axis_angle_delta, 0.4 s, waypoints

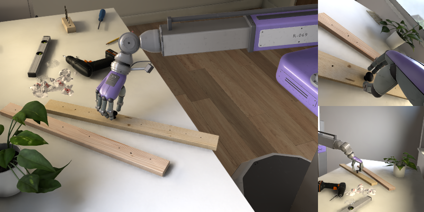R 223 768 45, 1 0 -100, -57 82 -1, 32, tips 14 24 122, 21 71 122, 4 71 123, -13 72 120, -28 74 108. Camera -674 1044 842, 69 -34 -63, -41 -91 5

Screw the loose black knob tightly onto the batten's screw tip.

position: 0.3 0.1 0.2; rotation: 0.00 0.02 1.00 32.7; gripper: 2.2; thumb: 0.1 0.5 0.0; index: 0.0 -0.5 0.0; middle: 0.0 -0.5 0.0; ring: 0.0 -0.6 0.0; little: 0.0 -0.4 0.0
